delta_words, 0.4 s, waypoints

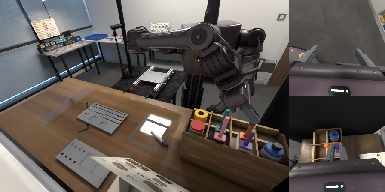R 298 319 279, 56 77 -32, -49 0 -87, 13. L 622 962 833, 68 72 14, 54 -36 -77, 110. Base. Camera 1576, -6 60 80, 100 10 0

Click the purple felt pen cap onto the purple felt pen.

R right 13 down 6 near 7 tipaway 0 close 13 L left 1 tipaway 0 B500500500
